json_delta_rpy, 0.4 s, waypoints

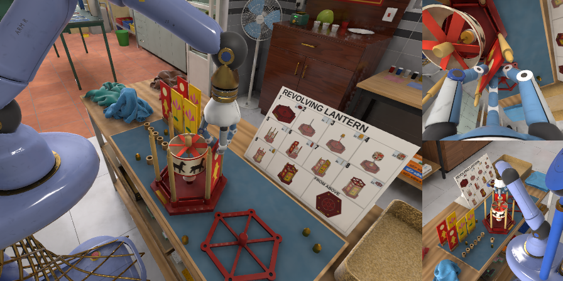R 494 -243 1010, -3 2 -100, 49 -87 -3, 12, tips 0 -17 146, 10 8 145, -10 8 145. Base. Camera 187 -594 1396, 49 61 -62, 80 -60 4

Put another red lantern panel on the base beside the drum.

{"arm": {"position": {"x": 0.1, "y": 10.0, "z": 46.9}, "rotation": {"roll": -0.1, "pitch": -0.1, "yaw": 3.5}, "grip": 0.18, "thumb": {"thumb_x": 0.0, "thumb_y": -4.3, "thumb_z": 0.1}, "index": {"index_x": 8.3, "index_y": 2.7, "index_z": 1.0}, "middle": {"middle_x": -8.0, "middle_y": 3.0, "middle_z": 1.0}}, "base": {"forward": 0.0, "left": 0.2, "turn_left": 0.0}}
